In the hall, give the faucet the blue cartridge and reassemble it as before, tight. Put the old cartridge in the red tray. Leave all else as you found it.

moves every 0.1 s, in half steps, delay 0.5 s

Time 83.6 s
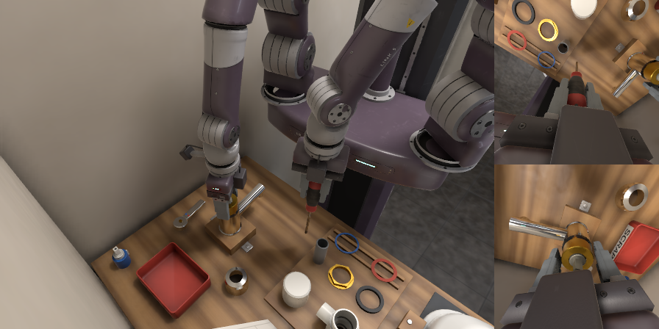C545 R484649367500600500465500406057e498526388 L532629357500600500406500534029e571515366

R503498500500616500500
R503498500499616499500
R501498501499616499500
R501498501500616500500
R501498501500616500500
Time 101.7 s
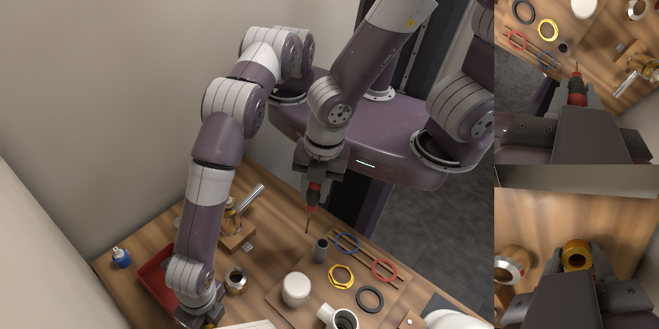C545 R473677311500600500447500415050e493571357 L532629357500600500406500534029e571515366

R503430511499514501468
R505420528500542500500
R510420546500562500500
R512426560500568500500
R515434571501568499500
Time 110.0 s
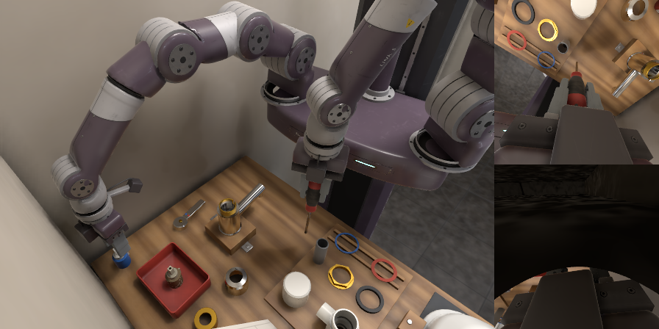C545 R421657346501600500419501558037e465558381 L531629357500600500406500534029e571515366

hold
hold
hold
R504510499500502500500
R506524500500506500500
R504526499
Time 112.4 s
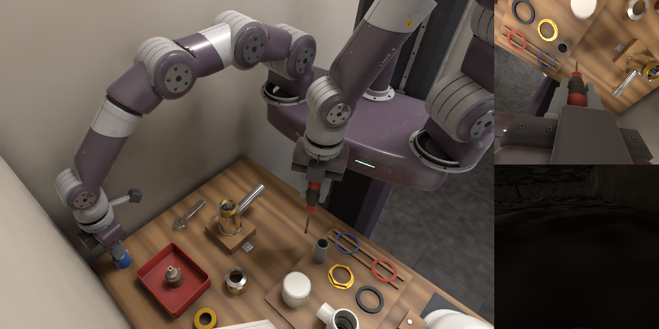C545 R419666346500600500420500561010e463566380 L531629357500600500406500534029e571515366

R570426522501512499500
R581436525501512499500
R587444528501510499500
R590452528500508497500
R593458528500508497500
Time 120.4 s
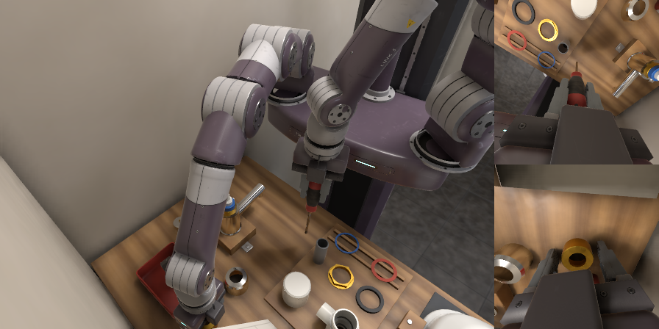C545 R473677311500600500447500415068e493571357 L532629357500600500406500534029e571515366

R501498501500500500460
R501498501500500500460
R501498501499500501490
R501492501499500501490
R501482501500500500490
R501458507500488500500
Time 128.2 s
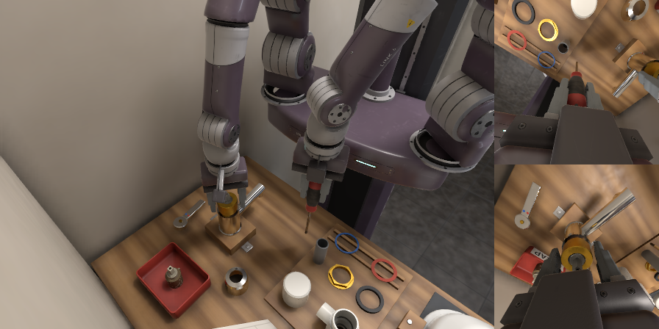C545 R484648366500600500596500528058e499526390 L532629357500600500406500534029e571515366

R501498501500386500500
R501500501500386500500
R500500500501384501500
R501498501501384501500
R503498500500384500500
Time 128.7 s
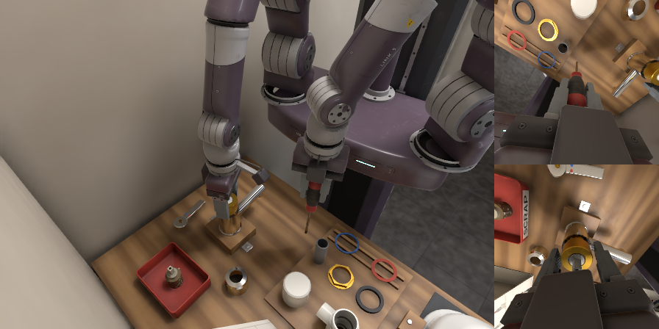C545 R484648367500600500516500599058e499526390 L532629357500600500406500534029e571515366

R503498500500384500500
R501498501501384501500
R501498501500384503500
R501498501500384500500
R500498500501384501500
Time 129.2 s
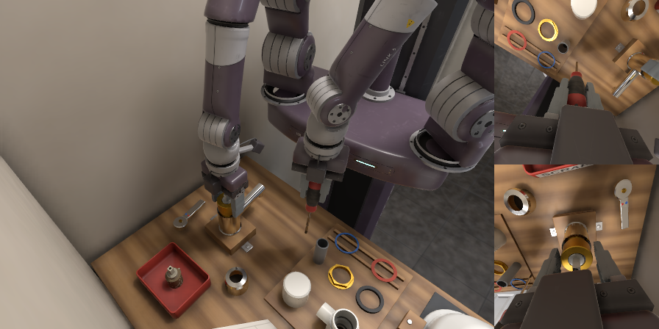C545 R484648367500600500419500558058e499526390 L532629357500600500406500534029e571515366

R500498500500384503500
R501500501500382500500
R501498501500384500500
R501498501501384501500
R501498501500384503500
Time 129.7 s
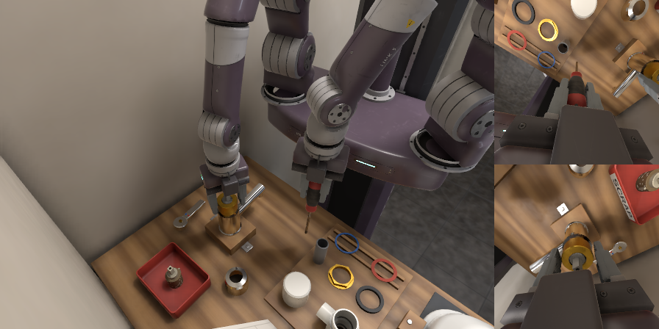C545 R484648367500600500412500453058e499526390 L532629357500600500406500534029e571515366

R503498500500400500460
R503498500500482500460
R501500501500572500460
R501500501500610500490
R501500501499618499490
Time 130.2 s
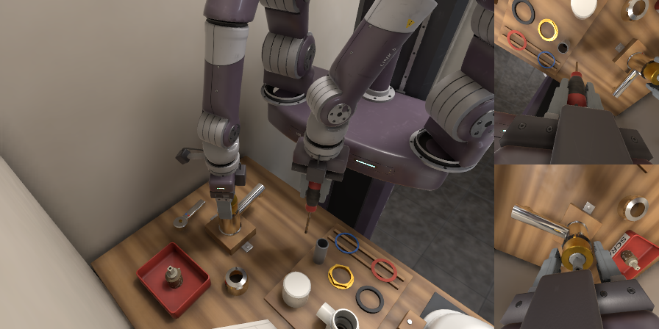C545 R484648367500600500505500400058e499526390 L532629357500600500406500534029e571515366

R501500501499618499490
R501500501500616500500
R501500501500616500500
R501500501497616500500
R501500501497616500500
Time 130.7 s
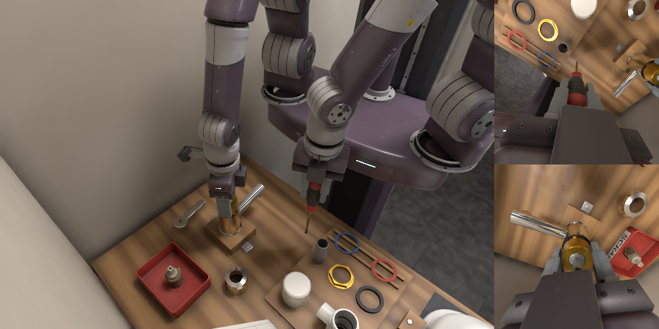C545 R484648367500600500475500403048e499526390 L532629357500600500406500534029e571515366

R501500501500616500500
R501500501500616500500
R501500501499616499500
R501500501499616499500
R501500501499616499500
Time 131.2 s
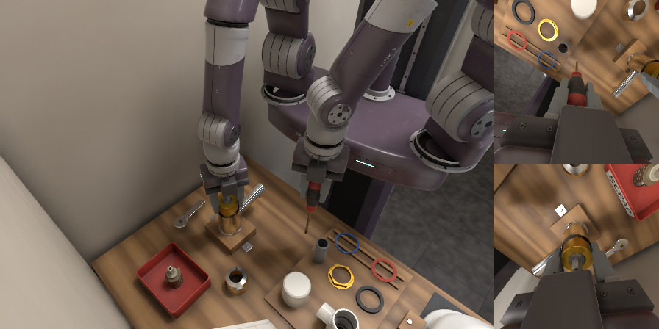C545 R484648366500600500402500480048e499526389 L532629357500600500406500534029e571515366

R501500501499616499500
R501500501497616500500
R501500501497616500500
R501500501497616500500
R503500500497616500500
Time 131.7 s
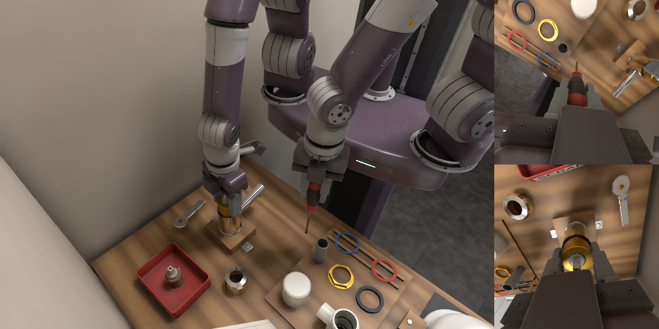C545 R484648367500600501439499579048e499526389 L532629357500600500406500534029e571515366

R503500500497616500500
R503500500497616500500
R501500501497616500500
R501500501497616500500
R501500501499608501500
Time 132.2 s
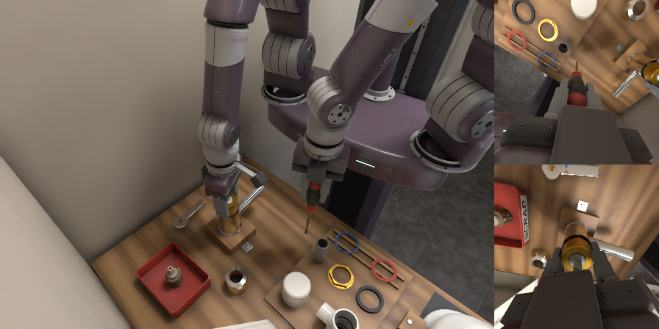C545 R484648367500600501545499589048e499527389 L532629357500600500406500534029e571515366

R501500501499566501500
R501500501499522501500
hold
hold
R501500501501450501510
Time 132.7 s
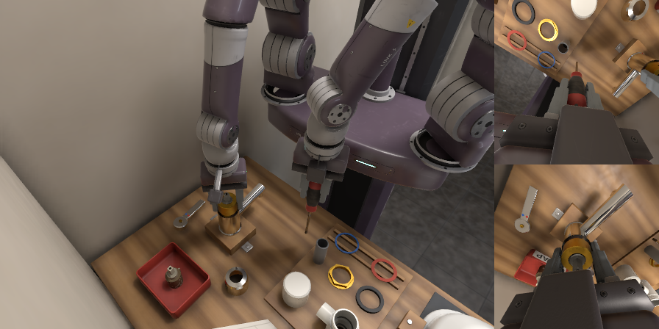C545 R484648367501600500600499499048e498527390 L532629357500600500406500534029e571515366

R501500501500400503500
R500498500499382501500
R501498501500382500500
R501498501501386501500
R501498499501384501500
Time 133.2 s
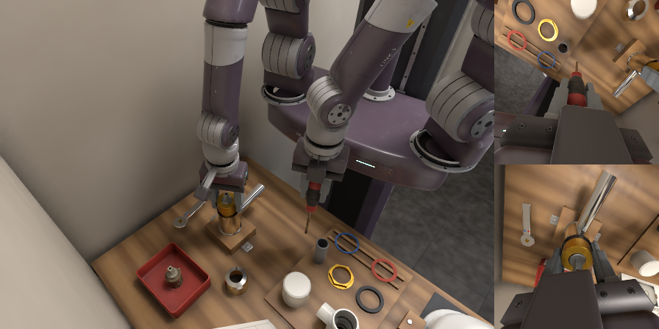C545 R484648367501600500599499484049e499526390 L532629357500600500406500534029e571515366

R501498499500384500500
R501498501500384500500
R501498501500384500500
R501498501501384501500
R501500501501384501500
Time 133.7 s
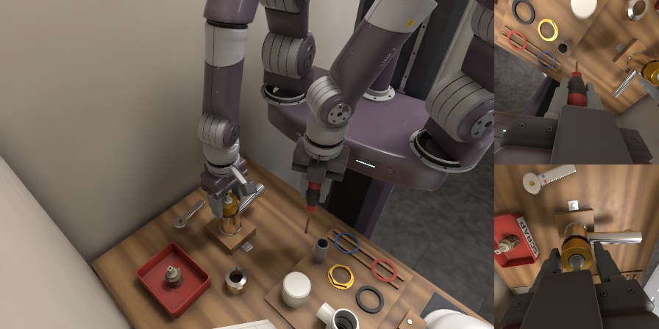C545 R484648367500600500558500581058e499527389 L532629357500600500406500534029e571515366

R501500501500384500500
R501498501500384500500
R501498501501384501500
R501498501501384501500
R501498501500384500500
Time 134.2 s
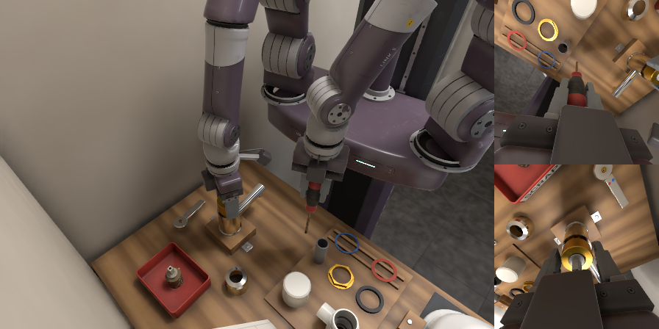C545 R484648367500600500452499588058e499526389 L532629357500600500406500534029e571515366

R501498501500384500500
R501498501500384503500
R503500500500384503500
R503500500500384500500
R500498500500386500500
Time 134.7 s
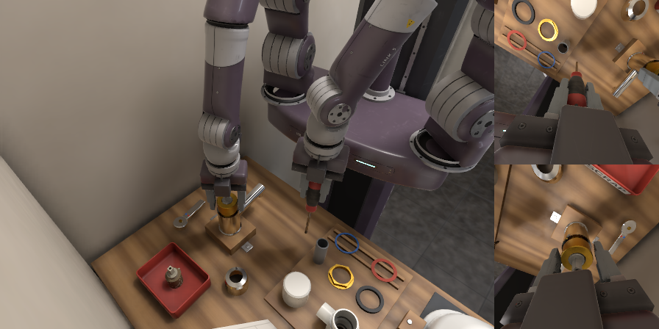C545 R484648367500600500400500495058e499526389 L532629357500600500406500534029e571515366

R500498500501384501500
R501498501501384501500
R501498501500402500460
R501498501500484500460
R501498501499570501460
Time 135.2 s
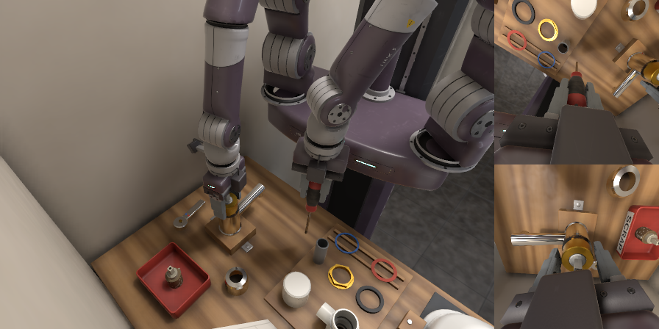C545 R485648367500600499461499408058e499526389 L532629357500600500406500534029e571515366

R501500501499610501490
R501500501499616499490
R501500501499616499490
R501498501500618500500
R501498501499616499500
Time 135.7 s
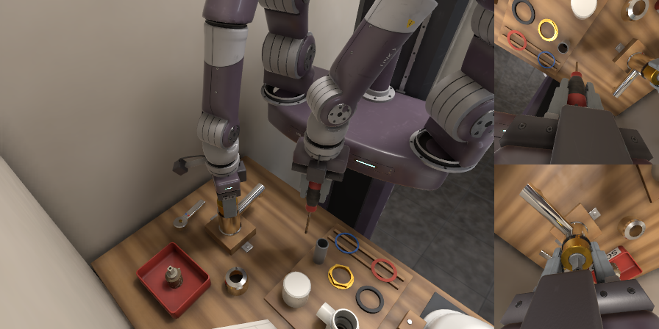C545 R484648367500600500519500402048e498526389 L532629357500600500406500534029e571515366

R501498501497616500500
R501498501500616500500
R501498501500616500500
R501498501499616499500
R501498501499616499500
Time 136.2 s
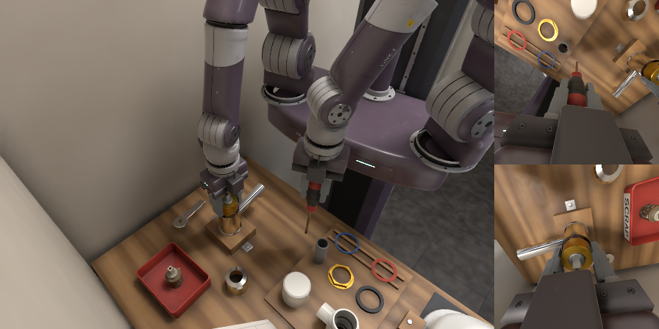C545 R484648367500600500420500440048e499526389 L532629357500600500406500534029e571515366

R501498501499616499500
R501498501497616500500
R501498501497616500500
R501498501499618499500
R501498501499616499500
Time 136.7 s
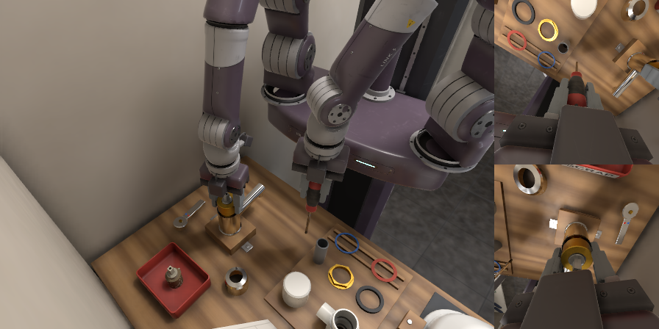C545 R484648367500600500411499546048e499526389 L532629357500600500406500534029e571515366

R501498501497616500500
R501498501497616500500
R501498501497616500500
R501498501497616500500
R501498501497616500500
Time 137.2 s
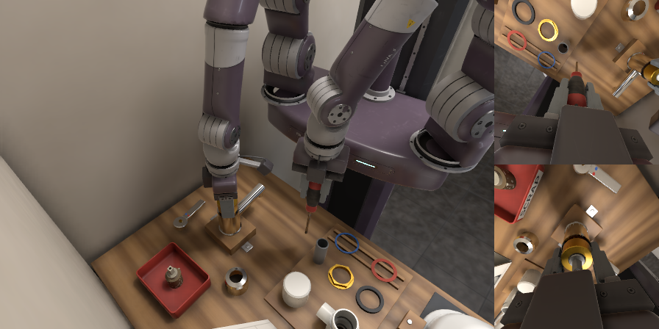C545 R484649367500600501502499600048e499527389 L532629357500600500406500534029e571515366

R501498501499616501500
R501498501499608501500
R501498501499566501500
R501498501499522501500
hold
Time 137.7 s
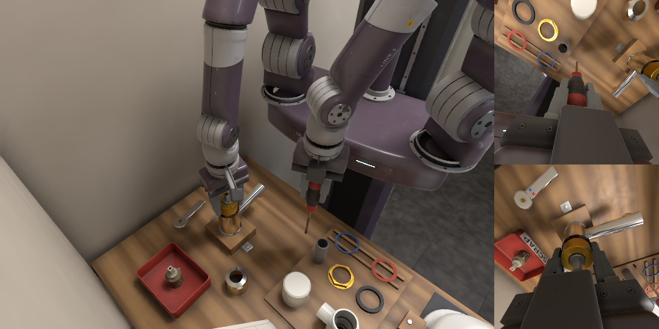C545 R484649367501600500591499542048e498527389 L532629357500600500406500534029e571515366

hold
R501498501501450501510
R501498501501400501500
R501498501499386501500
R501498501499384501500
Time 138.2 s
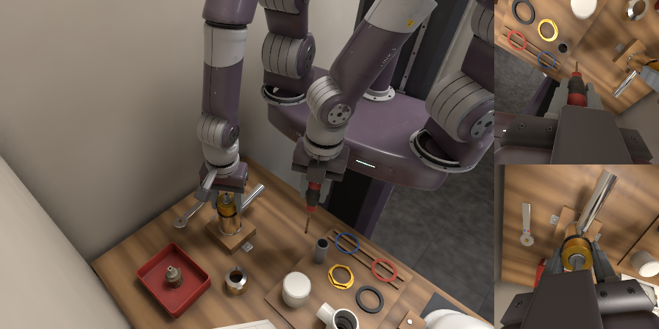C545 R484649366500600500598500480048e498527389 L531629357500600500406500534029e571515366

R501500501501384501500
R501500501501384501500
R501498501500384500500
R501498501500384500500
R501498501501386501500
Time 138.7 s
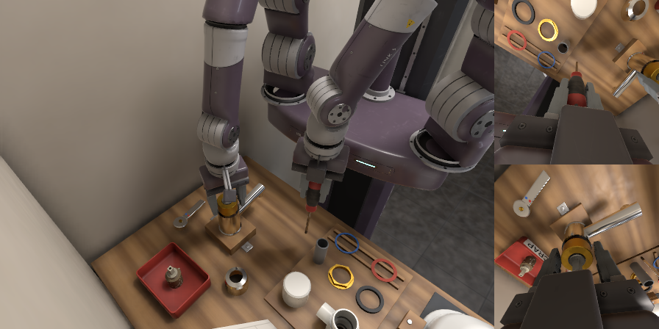C545 R484649367500600500588500548058e498527389 L532629357500600500406500534029e571515366

R501498501501384501500
R500498500500384500500
R500498500500384500500
R503498500501384501500
R503500500501384501500
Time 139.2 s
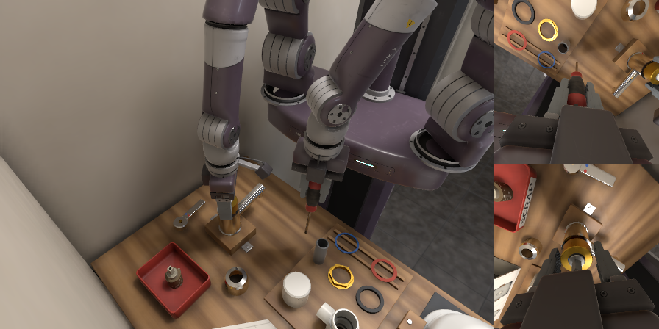C545 R484649367500600500495500600058e498527389 L532629357500600500406500534029e571515366

R501500501500384500500
R501498501500384500500
R501498501500384503500
R501498501500384503500e504502504
R501498501501384501500
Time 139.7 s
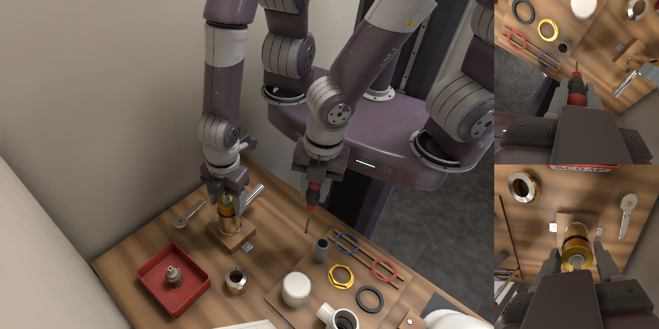C545 R484649366500600500408500539058e499526389 L532629357500600500406500534029e571515366

R501498501500384500500
R501498501500384500500
R501500501501384501500
R503498500501384501500
R503498500500402500460
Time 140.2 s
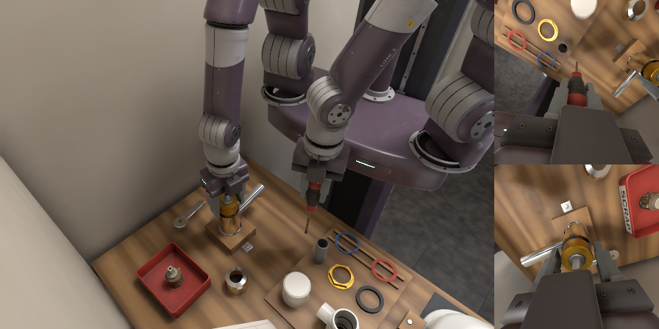C545 R484649367499600500425499434058e499527389 L532629357500600500406500534029e571515366

R501498501500484500460
R501500501500572500460
R500500500499610501490
R501500501499616501490
R501498501499616499490
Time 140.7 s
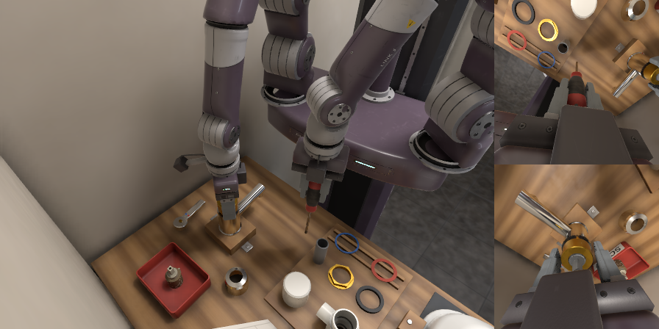C545 R485649366500600500525500403058e499527389 L532629357500600500406500534029e572515366

R501498501497616500500
R501498501497616500500
R501498501497618500500
R501498501497616500500
R501498501500616500500
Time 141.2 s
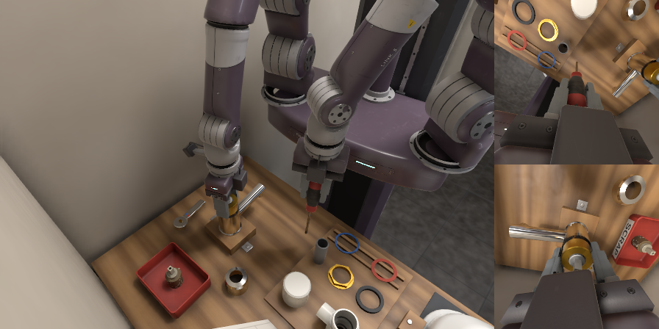C545 R485649367500600500454500411048e499527389 L532629357500600500406500534029e572515366

R501498501500616500500
R501498501499616499500
R501498501499616499500
R501498501499616499500
R501498501497616500500
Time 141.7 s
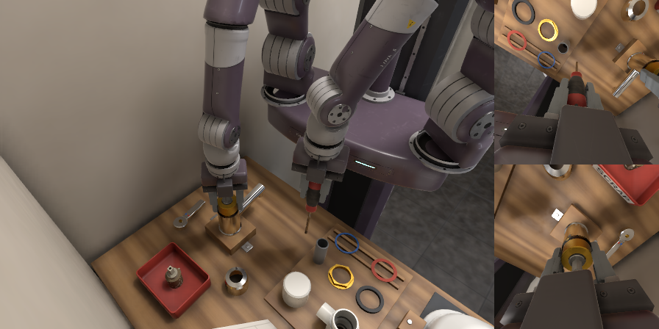C545 R484649366500600500400500502048e499527389 L532629357500600500406500534029e572515366

R501498501497616500500
R501498501497616500500
R503498500497616500500
R503498500497616500500
R503498500497618500500
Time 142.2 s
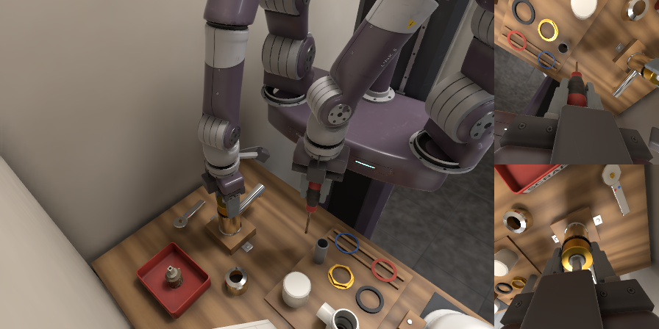C545 R484649367500600501458499591048e499527389 L532629357500600500406500534029e572515366

R503498500497618500500
R503498500497616500500
R503498500499616501500
R503498500499608501500
R501498501499566501500
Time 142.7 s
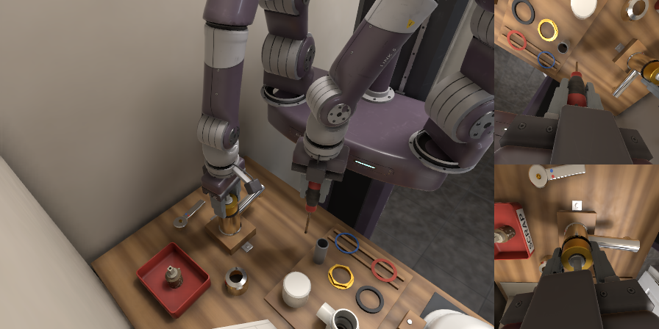C545 R484649367500600501564499577048e499527389 L531629357500600500406500534029e572515366

hold
hold
hold
R501498501499450501510
R501498501500402503500
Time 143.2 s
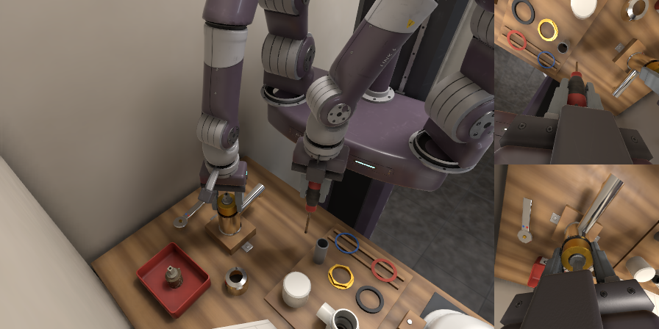C545 R484649367501600500599499484048e498527389 L531629357500600500406500534029e572515366

R501498501500386503500
R501498499501384501500
R500500500501384501500
R501500501500384500500
R501498501500384500500
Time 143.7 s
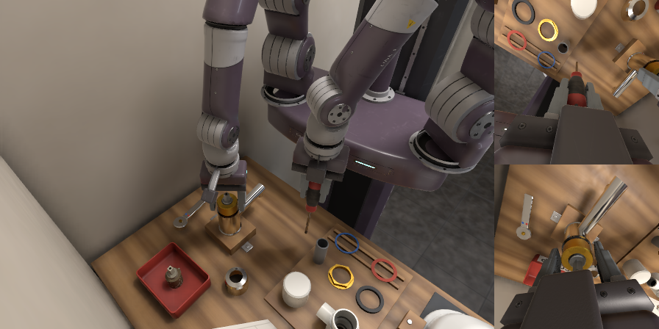C545 R484649367500600500600500506058e498527389 L532629357500600500406500534029e572515366

R501498501501384501500
R501498501501384501500
R501498501500384500500
R501498501500384500500
R501500501501384501500
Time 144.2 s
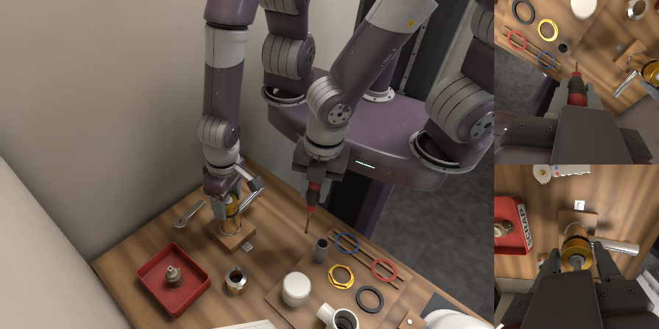C545 R484649367500600500538500592058e499527389 L532629357500600500406500534029e572515366

R503500500501384501500
R503498500501384501500
R501498501501384501500
R501498501500384500500
R501498501500384500500
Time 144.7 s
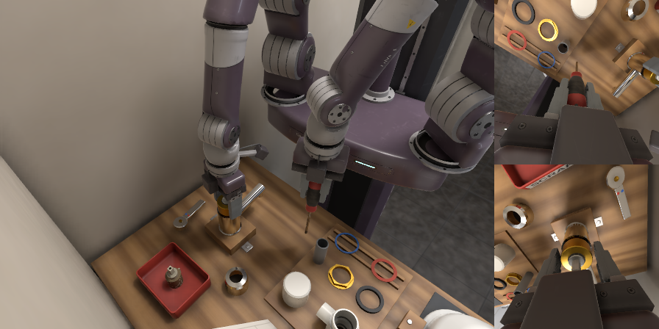C545 R484649367500600500434500575058e498527389 L532629357500600500406500534029e572515366

R501498501501384501500
R501498501501384501500
R500498500500384500500
R501500501499384501500
R501500501500384503500
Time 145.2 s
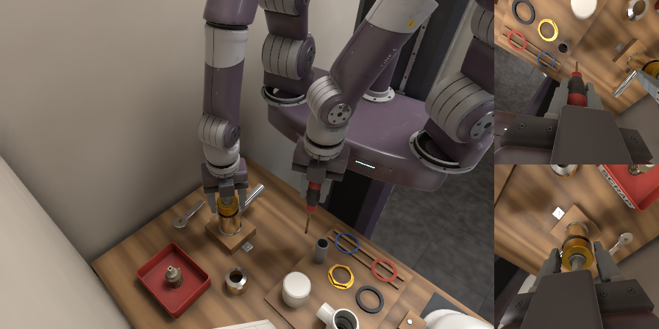C545 R484649367500600500404500473058e498527389 L532629357500600500406500534029e572515366

R501498501501384501500
R503498500500402500460
R503498500500482500460
R501498501500568500460
R500498500500606500490
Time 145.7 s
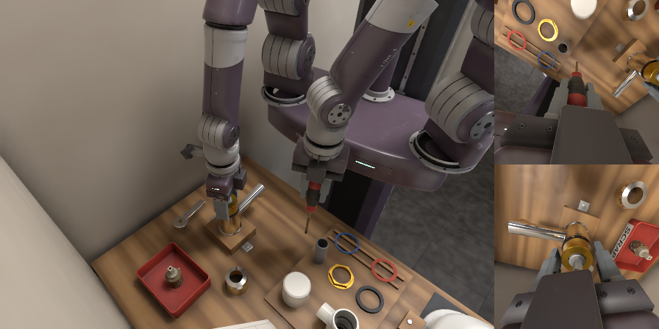C545 R484649367500600499483499402058e498527389 L532629357500600500406500534029e572515366

R500498500500612500490
R501498501499612499490
R501498501499614499500
R501498501500614500500
R501498501500612500500
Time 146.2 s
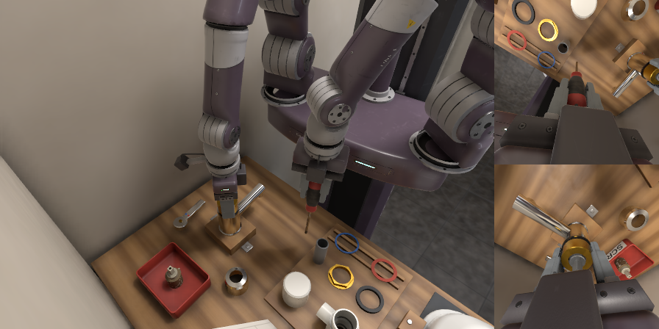C545 R485649367500600500499500400047e498527389 L532629357500600500406500534029e572515366

R501498501500612500500
R501498501499612499500
R501498501497612500500
R501498501499612499500
R501498501499612499500
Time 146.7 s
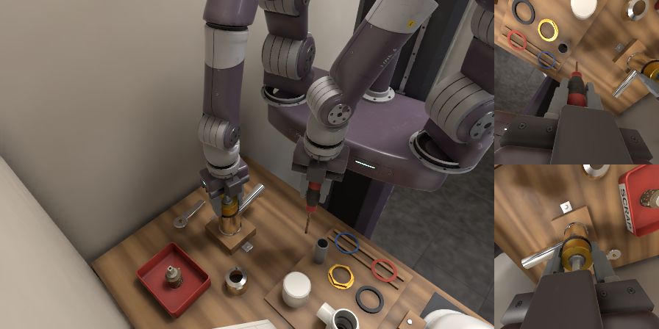C545 R484649366500600500411500455047e498527389 L532629357500600500406500534029e572515366

R501498501499612499500
R503498503499612499500
R501498501499614499500
R501498501497612500500
R503498500497612500500
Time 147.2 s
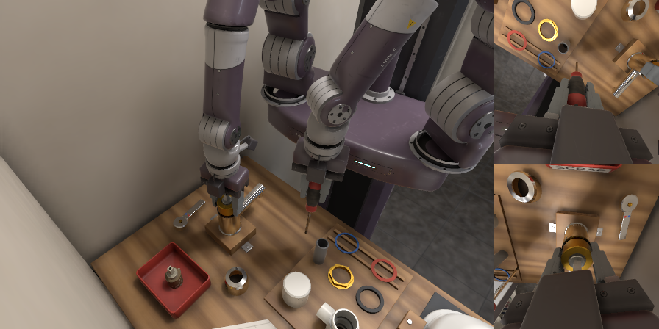C545 R484649366499600500418499557047e499527389 L532629357500600500406500534029e572515366

R503498500497614500500
R503498500497614500500
R503498500497612500500
R503498500497612500500
R501498501499616501500
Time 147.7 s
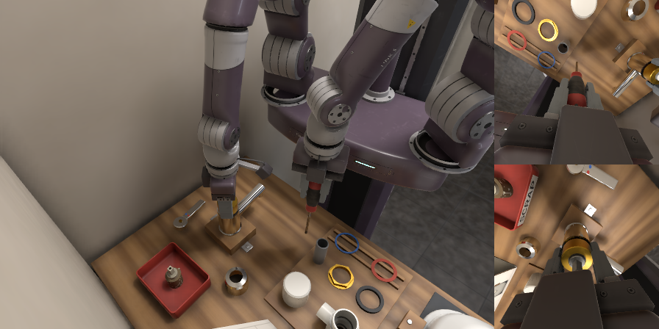C545 R484649367500600501511499599047e498527388 L532629357500600500406500534029e572515366

R501498501500608500500
R501498501500568500500
R501498501
hold
hold
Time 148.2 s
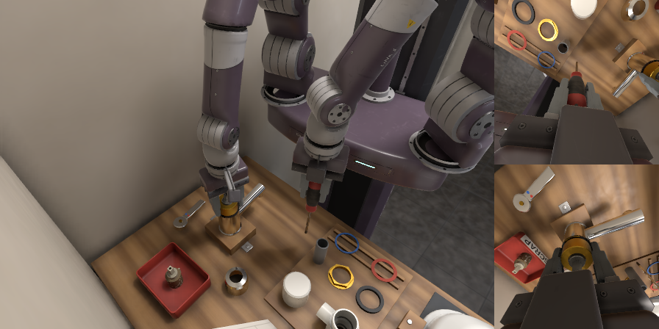C545 R484649366501600500593500537048e498527389 L532629357500600500406500534029e572515366

R501498501500504500521
hold
hold
hold
R501486501
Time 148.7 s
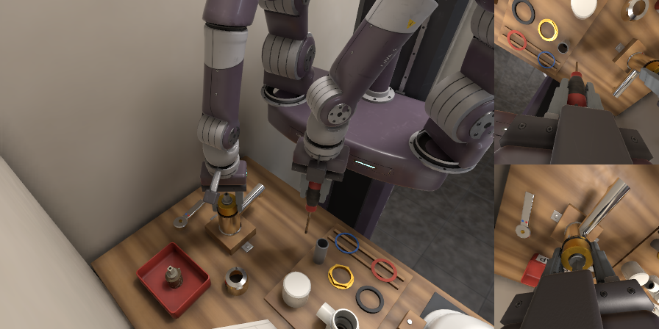C545 R484649367500600500600500499047e498527389 L532629357500600500406500534029e572515366

R501462501
R503444503
R504440502
R505454490500484500506
R505474468500458500500
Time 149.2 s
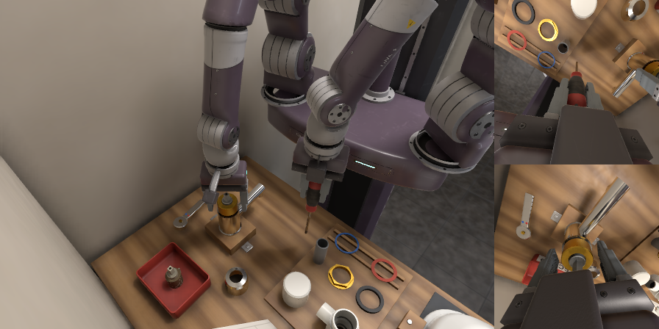C545 R484649367500600500600500497068e498527389 L532629357500600500406500534029e572515366

R507498452500440500500
R509522445500434500500
R509538445500432500500
R509542448499434501500
R509546448499434501500
